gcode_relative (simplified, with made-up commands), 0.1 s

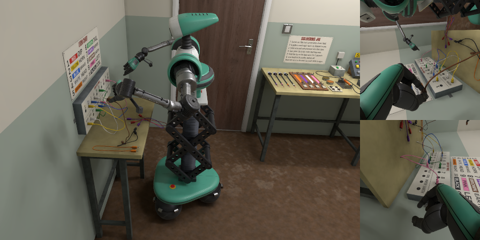R 479 -297 979, 75 0 -66, 0 100 1, 11, tips 15 29 124, 15 65 125, 6 44 74, -10 40 66, -22 39 60. L 358 526 1187, 76 -26 -59, 32 95 0, 0, tips 18 -36 124, 16 -56 126, 6 -45 63, -10 -43 56, -22 -42 51. Base. Camera 35 1625 1768, 1 -85 -52, -100 -3 4

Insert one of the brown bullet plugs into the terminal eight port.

T1 G91 G1 X0.0 Y0.0 Z0.0 A0.0 B0.0 C0.0 S10.2
T2 G91 G1 X-1.9 Y-7.5 Z25.3 A-0.4 B0.1 C0.5 S0.0
